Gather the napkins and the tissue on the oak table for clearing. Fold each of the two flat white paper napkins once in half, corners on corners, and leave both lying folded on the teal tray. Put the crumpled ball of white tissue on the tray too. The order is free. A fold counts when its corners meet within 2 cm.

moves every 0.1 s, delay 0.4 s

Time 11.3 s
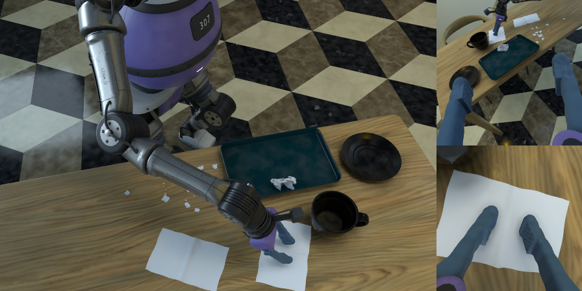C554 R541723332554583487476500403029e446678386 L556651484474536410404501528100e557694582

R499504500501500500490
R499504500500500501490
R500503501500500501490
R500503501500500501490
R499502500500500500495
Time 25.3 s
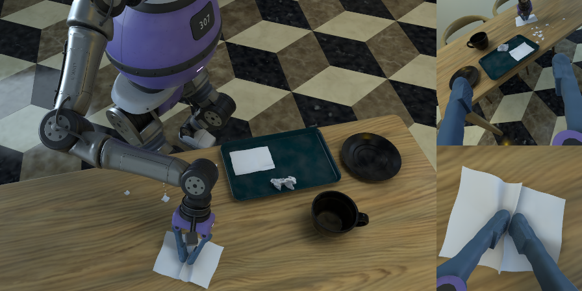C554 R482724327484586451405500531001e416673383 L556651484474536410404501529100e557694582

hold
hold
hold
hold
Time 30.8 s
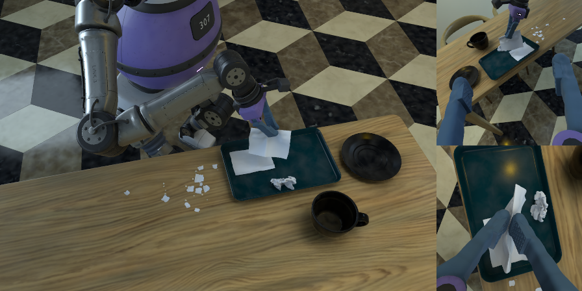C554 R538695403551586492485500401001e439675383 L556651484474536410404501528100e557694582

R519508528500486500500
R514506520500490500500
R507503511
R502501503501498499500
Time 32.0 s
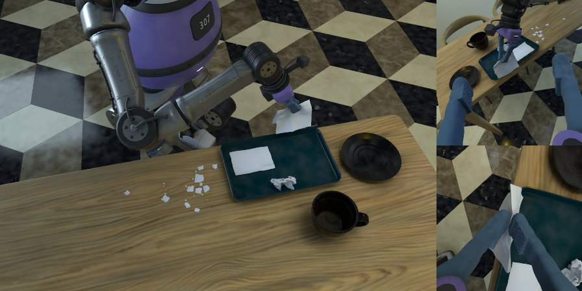C554 R553700425551585511522500402001e455679389 L556651484474536410404501529100e557694582

R503508489507500502500
R504512483511500502500
R504514479513500503500
R504513479513500503500
R505511481512500502500
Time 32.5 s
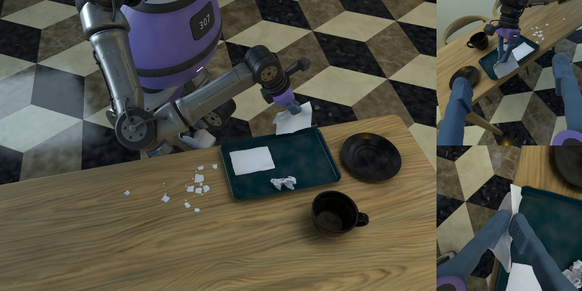C554 R554702422550585516522506403001e454679389 L556651484474536410404501529100e557694582

R505511481510500502500
R504511481509500502500
R504510481506500501500
R504511482
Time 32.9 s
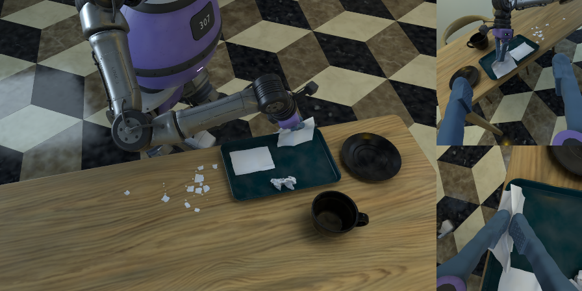C554 R556708413546582533521526406001e452680389 L556651484474536410404501528100e557694582

R504511483
R503509485
R502505491
hold
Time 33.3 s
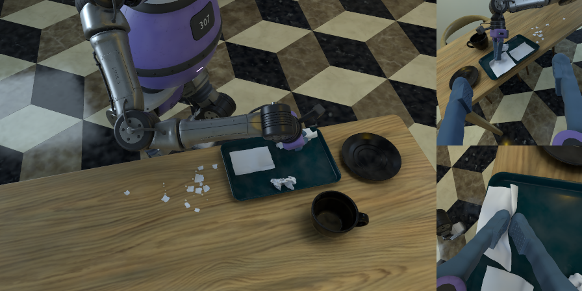C554 R558713405544580540521535409001e454681390 L556651484474536410404501528100e557694582

hold
hold
R500500500500500500528
hold
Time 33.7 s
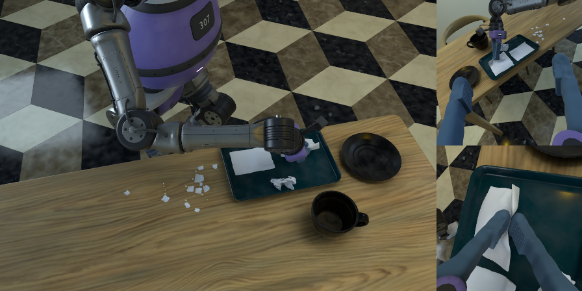C554 R559715401545580540521534408001e455681390 L556651484474536410404501528100e557694582

hold
hold
hold
hold
hold
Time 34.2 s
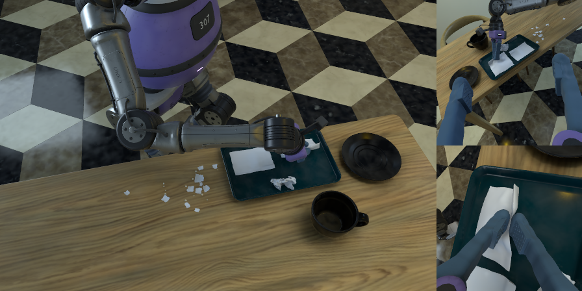C554 R559715401545580540521534408008e455680390 L556651484474536410404501529100e557694582

R500499499499500500500
R502489492496500500500
R502476485493500499500
R496464488489500498500
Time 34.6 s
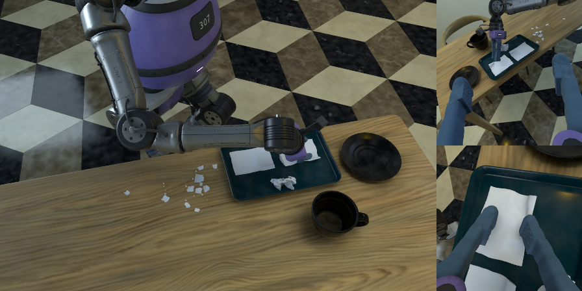C554 R559715401545580540521534408029e455680390 L556651484474536410404501529100e557694582

R488457497486500497500
R481457510485500497500
R477461520487500497500
R479470520490500498500
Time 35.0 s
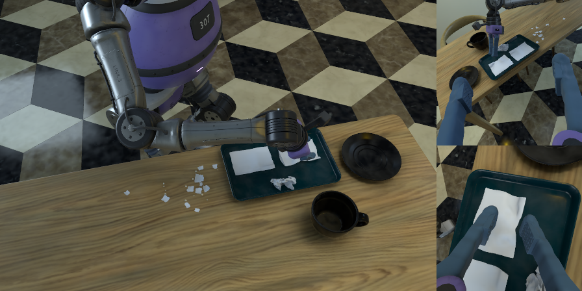C554 R558705396546583531521524405029e455676387 L556651484474536410404501529100e557694582

R485478514493500499500
R492489508496500500500
hold
R500500500
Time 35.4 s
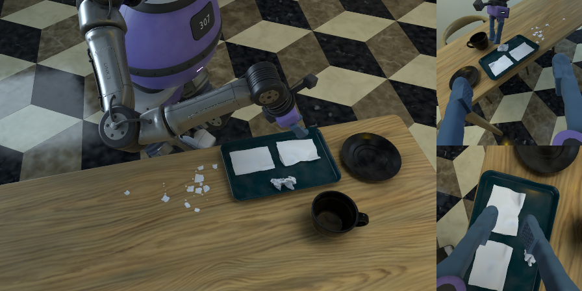C554 R549688403550585514522503402029e448670382 L556651484474536410404501529100e557694582

hold
hold
hold
hold
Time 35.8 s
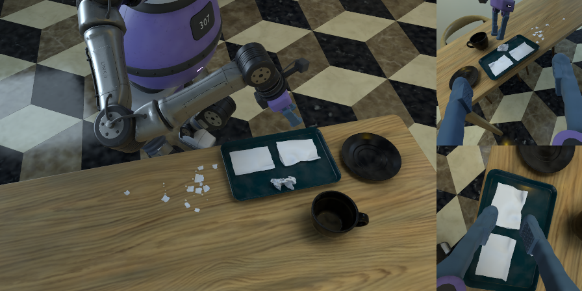C554 R547685405550586511521500402029e447669381 L556651484474536410404501529100e557694582

hold
hold
hold
hold
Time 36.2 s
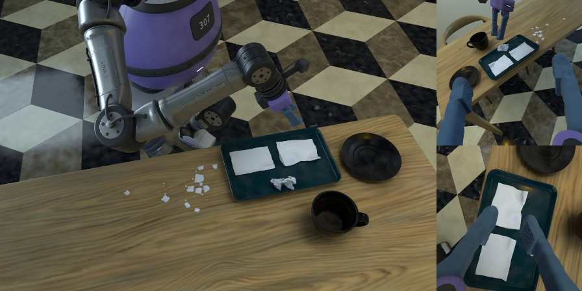C554 R547685405550586511522500402029e448669381 L556651484474536410404501529100e557694582

hold
hold
hold
hold
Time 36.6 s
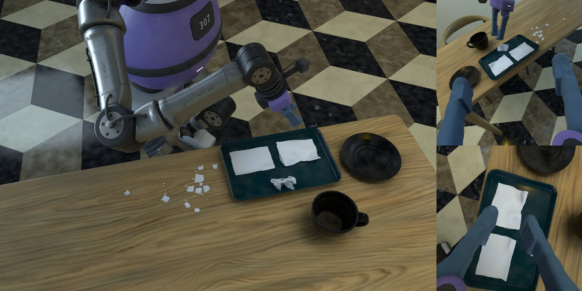C554 R547685405550586511522500402029e448669381 L556651484474536410404501529100e557694582

done
